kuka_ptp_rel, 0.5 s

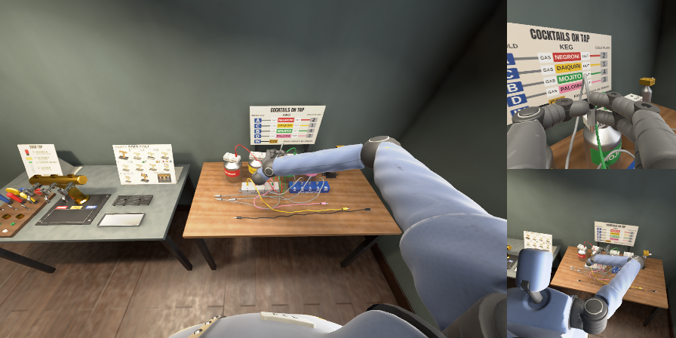R joints 74 29 -110 93 -27 -106 -116, 941 -243 315, 80 -60 -5, -60 -79 -13, 4, tips 0 -15 157, 15 5 161, -15 17 160. Torso joints 931. Base. Camera 141 -12 970, 71 -5 -70, -8 -100 0

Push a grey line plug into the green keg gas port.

PTP_REL {A1 3.13, A2 -2.91, A3 -7.11, A4 -13.14, A5 -0.22, A6 11.01, A7 5.81}
GRIP(0.0)
